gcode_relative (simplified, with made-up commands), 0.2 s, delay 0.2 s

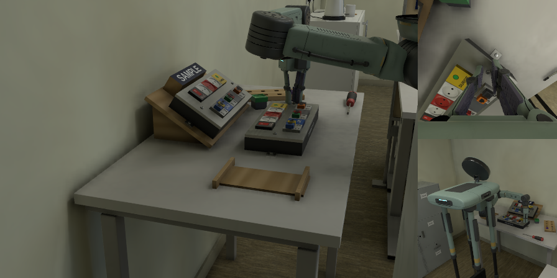R 518 -285 64, 0 0 -100, -86 -51 0, 17. Base. Camera 495 1167 464, 18 -92 -35, -98 -19 -1

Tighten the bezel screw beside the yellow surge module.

G91 G1 X0.6 Y2.2 Z-0.1 A-0.2 B0.1 C25.3 S17.1
